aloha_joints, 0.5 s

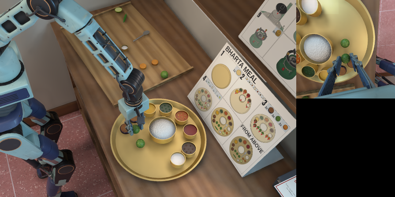R joints 38 46 -6 96 8 39 32, 422 -347 57, 1 1 -100, -98 -18 -1, 34. Torso joints 407. Base. Camera 181 -1020 1151, 25 56 -79, 91 -41 -1
[0.657, 0.795, -0.104, 1.680, 0.144, 0.678, 0.551, 0.25, 0.407, 0.000, 0.000, 0.000]

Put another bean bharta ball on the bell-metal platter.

[0.669, 0.852, -0.101, 1.663, 0.150, 0.632, 0.539, 0.23, 0.407, 0.000, 0.000, 0.000]
